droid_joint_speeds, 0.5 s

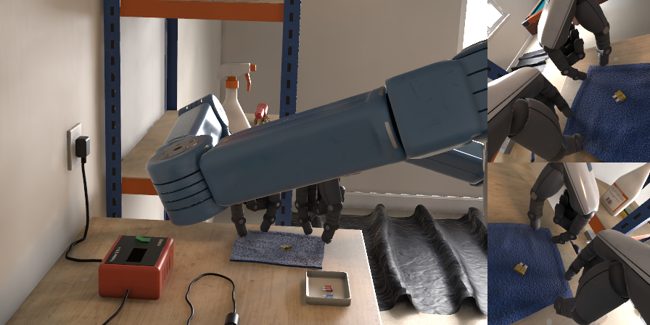R joints 45 28 -62 118 19 -98 69, 663 -49 27, 1 0 -100, 100 -8 1, 21, tips 22 36 177, 22 96 178, 9 62 106, -14 57 94, -30 55 84. L joints 64 28 -68 77 95 -70 -54, 769 39 24, 0 0 -100, 8 100 0, 21, tips 21 -37 177, 22 -96 178, 9 -62 105, -14 -57 94, -31 -56 84. Torso joints 420. Camera -475 1171 589, 73 -64 -24, -66 -75 3

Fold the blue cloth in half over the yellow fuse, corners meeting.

[-0.02, 0.00, -0.01, -0.02, -0.02, 0.03, 0.00, 0.84, 0.000, 0.000, 0.000, 0.000, 0.000, 0.000, 0.000, 0.000, 0.000, 0.000, 0.000, 0.000, 0.000, 0.000, 0.000, -0.01, -0.01, 0.00, -0.02, 0.00, 0.01, -0.01, 0.84, 0.002, 0.000, 0.000, 0.000, -0.002, 0.001, 0.000, 0.000, 0.000, 0.000, 0.000, 0.000, 0.000, 0.000, 0.000, -0.001]
